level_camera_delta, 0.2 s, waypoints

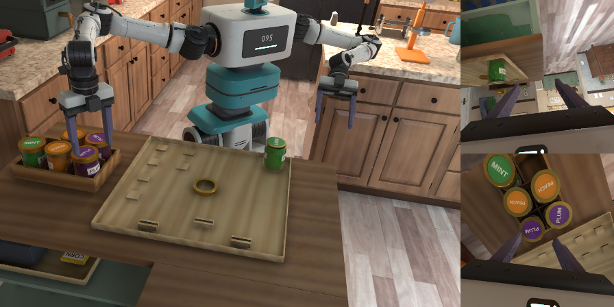R -333 606 933, 0 100 0, 73 0 69, 84. L 381 587 1137, -17 47 -87, 98 0 -19, 95. Base. Camera 1636, 4 54 84, 100 -8 0

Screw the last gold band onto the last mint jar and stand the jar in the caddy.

R552511500500462500500 L500500500 B500500500
